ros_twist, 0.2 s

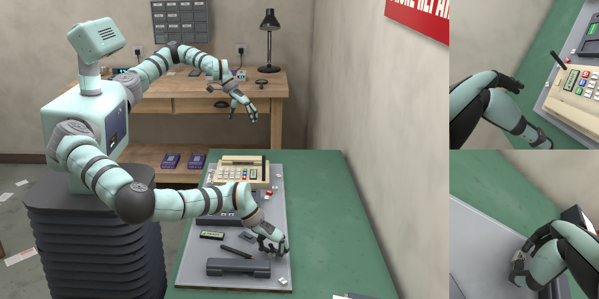R 604 -280 19, 0 0 -100, 93 -36 0, 8, tips 15 24 90, 15 52 92, 5 36 61. L 492 253 216, 0 0 -100, -91 42 0, 81, tips 13 10 103, 18 -89 104, 3 -90 105. Base. Camera 578 -1141 756, -10 90 -43, 99 10 -3

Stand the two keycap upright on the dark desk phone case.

right_twist: {linear: {x: 0.000, y: 0.000, z: 0.000}, angular: {x: 0.00, y: 0.00, z: 0.00}}
right_gripper: {position: 0.000}
right_thumb: {thumb_x: 0.000, thumb_y: 0.010, thumb_z: -0.003}
right_index: {index_x: 0.001, index_y: -0.010, index_z: -0.004}
right_middle: {middle_x: 0.000, middle_y: 0.000, middle_z: -0.005}
left_twist: {linear: {x: 0.000, y: 0.000, z: 0.000}, angular: {x: 0.00, y: 0.00, z: 0.00}}
left_gripper: {position: 0.081}
left_thumb: {thumb_x: 0.000, thumb_y: 0.000, thumb_z: 0.000}
left_index: {index_x: 0.000, index_y: 0.000, index_z: 0.000}
left_middle: {middle_x: 0.000, middle_y: 0.000, middle_z: 0.000}
cmd_vel: {linear: {x: 0.000, y: 0.000}, angular: {z: 0.00}}
